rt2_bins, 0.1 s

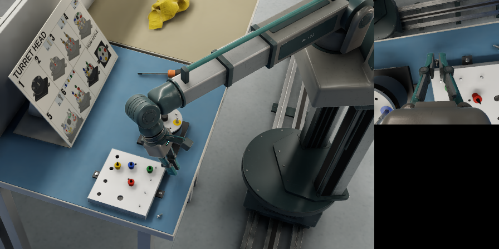R 583 370 845, -36 16 -92, 50 87 -4, 8. Camera 724 1187 2065, -13 -62 -78, -99 12 7

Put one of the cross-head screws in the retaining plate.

0 128 128 128 128 128 129 236
